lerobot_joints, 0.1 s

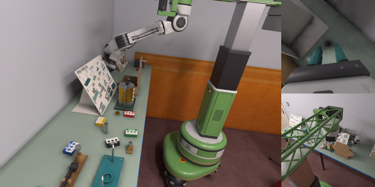R joints -21 68 107 78 -45 -84 59, 835 -106 62, 29 37 -88, 79 -62 0, 41. Torso joints 536. Base. Camera 468 1190 586, 3 -90 -44, -99 -9 10
{"j1.pos": -20.8, "j2.pos": 68.0, "j3.pos": 106.6, "j4.pos": 78.0, "j5.pos": -45.5, "j6.pos": -84.1, "j7.pos": 58.7, "grip.pos": 44, "t1.pos": 536.5, "forward.pos": 0.0, "left.pos": 0.0, "turn_left.pos": 0.0}

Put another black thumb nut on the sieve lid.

{"j1.pos": -20.3, "j2.pos": 65.9, "j3.pos": 107.2, "j4.pos": 74.2, "j5.pos": -44.1, "j6.pos": -81.3, "j7.pos": 59.7, "grip.pos": 44, "t1.pos": 536.8, "forward.pos": 0.0, "left.pos": 0.0, "turn_left.pos": 0.0}
